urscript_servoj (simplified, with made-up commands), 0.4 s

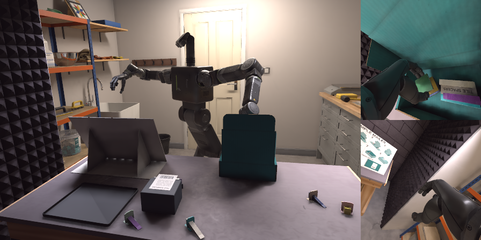R joints 69 90 -54 132 65 -48 39, 425 -298 1204, 41 11 -91, 87 24 42, 57, tips 15 10 124, 24 83 126, 7 83 125, -10 40 67, -21 39 59. L joints -5 104 -40 76 72 -29 74, 294 772 965, 0 1 -100, -42 -91 -1, 45, tips 14 -13 124, 24 -73 125, 7 -73 125, -10 -43 56, -22 -41 51. Torso joints 390. Base. Camera 1185 1366 1414, -60 -76 -24, -78 63 -4
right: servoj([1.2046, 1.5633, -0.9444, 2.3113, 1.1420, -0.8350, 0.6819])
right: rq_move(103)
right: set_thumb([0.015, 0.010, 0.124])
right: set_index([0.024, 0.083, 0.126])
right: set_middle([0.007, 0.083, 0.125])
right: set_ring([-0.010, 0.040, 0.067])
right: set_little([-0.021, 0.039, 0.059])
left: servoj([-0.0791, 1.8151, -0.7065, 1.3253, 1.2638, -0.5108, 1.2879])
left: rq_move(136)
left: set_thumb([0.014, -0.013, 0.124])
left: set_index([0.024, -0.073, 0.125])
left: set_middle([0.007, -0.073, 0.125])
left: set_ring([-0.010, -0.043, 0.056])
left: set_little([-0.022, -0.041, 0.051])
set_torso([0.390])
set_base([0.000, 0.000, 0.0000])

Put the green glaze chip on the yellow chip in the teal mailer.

right: rq_move(102)
left: servoj([-0.0929, 1.7208, -0.6679, 1.2805, 1.1577, -0.5196, 1.3229])
left: rq_move(174)
left: set_thumb([0.015, -0.029, 0.122])
left: set_index([0.022, -0.065, 0.123])
left: set_middle([0.006, -0.067, 0.124])
left: set_ring([-0.010, -0.043, 0.055])
left: set_little([-0.021, -0.041, 0.051])
set_base([0.000, 0.000, 0.0002])
